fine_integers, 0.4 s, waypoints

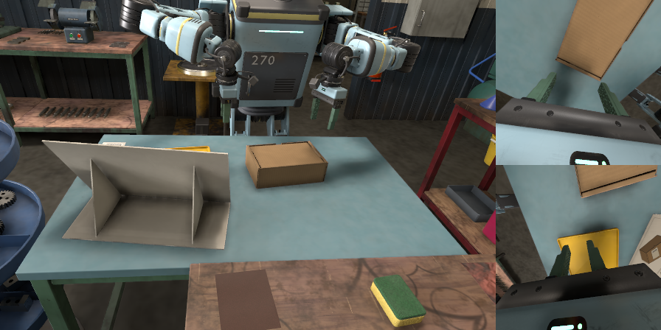R 383 -236 192, -10 -1 -99, 99 5 -10, 32. L 460 79 202, 4 -5 -100, -96 -29 -3, 80. Base. Camera 1366 -362 627, -83 18 -53, 18 98 6
38256,-23636,19217,-21117,-22289,1223,3172,45973,7864,20189,25059,-18646,1043,8021,0,0,0

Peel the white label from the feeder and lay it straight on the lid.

38208,-23623,19152,-21077,-22268,1249,3172,46189,6809,21589,23603,-21831,1166,8021,17,5,3
